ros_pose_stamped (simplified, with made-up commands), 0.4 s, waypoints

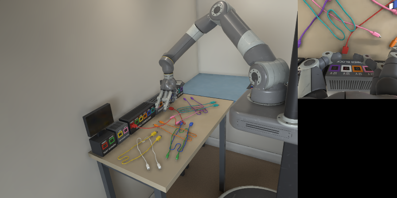R 630 -83 52, 0 3 -100, -8 100 3, 31, tips 0 -28 158, 30 125 157, 0 26 160, -30 125 157. Base. Camera -143 940 653, 63 -67 -40, -76 -64 -13
pose: {position: {x: 0.6300, y: -0.0833, z: 0.0522}, orientation: {x: 0.041, y: -0.999, z: -0.014, w: 0.002}}
gripper: {position: 0.0309}
thumb: {thumb_x: 0.0000, thumb_y: -0.0282, thumb_z: 0.1581}
index: {index_x: 0.0303, index_y: 0.1248, index_z: 0.1570}
middle: {middle_x: 0.0000, middle_y: 0.0259, middle_z: 0.1602}
ring: {ring_x: -0.0303, ring_y: 0.1248, ring_z: 0.1569}
base: {forward: 0.0000, left: 0.0000, turn_left: 0.000}

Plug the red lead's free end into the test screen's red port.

pose: {position: {x: 0.6311, y: -0.0914, z: 0.0365}, orientation: {x: 0.041, y: -0.999, z: -0.010, w: 0.001}}
thumb: {thumb_x: 0.0000, thumb_y: -0.0287, thumb_z: 0.1584}
index: {index_x: 0.0303, index_y: 0.1247, index_z: 0.1571}
middle: {middle_x: 0.0000, middle_y: 0.0258, middle_z: 0.1597}
ring: {ring_x: -0.0303, ring_y: 0.1249, ring_z: 0.1572}
